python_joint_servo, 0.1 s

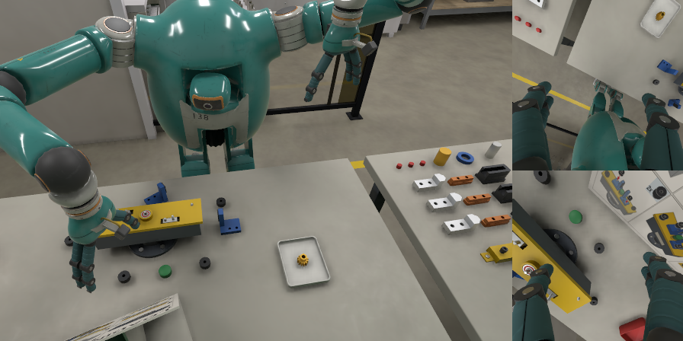R joints 90 62 -71 83 -86 90 -105, 541 -258 965, -1 1 -100, 83 -56 -1, 126, tips 0 -75 145, 12 73 147, -12 74 147. L joints 110 95 -60 128 -55 102 -1, 300 270 1152, 1 0 -100, 42 -91 1, 126, tips 0 75 145, 12 -74 147, -12 -74 147. Torso joints 470. Base. Camera 939 -50 1548, -69 15 -70, 20 98 2
right.servo_j([1.569, 1.079, -1.231, 1.449, -1.496, 1.565, -1.840])
right.gripper.move(0.126)
right.move_thumb(0.000, -0.075, 0.145)
right.move_index(0.012, 0.073, 0.147)
right.move_middle(-0.012, 0.074, 0.147)
left.servo_j([1.914, 1.655, -1.055, 2.230, -0.961, 1.788, -0.026])
left.gripper.move(0.126)
left.move_thumb(0.000, 0.075, 0.145)
left.move_index(0.012, -0.074, 0.147)
left.move_middle(-0.012, -0.074, 0.147)
torso.move(0.470)
base.move(0.000, 0.000, 0.000)

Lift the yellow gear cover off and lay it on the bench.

right.servo_j([1.575, 1.091, -1.226, 1.479, -1.489, 1.575, -1.854])
right.gripper.move(0.112)
right.move_thumb(0.000, -0.062, 0.145)
right.move_index(0.012, 0.062, 0.147)
right.move_middle(-0.012, 0.062, 0.147)
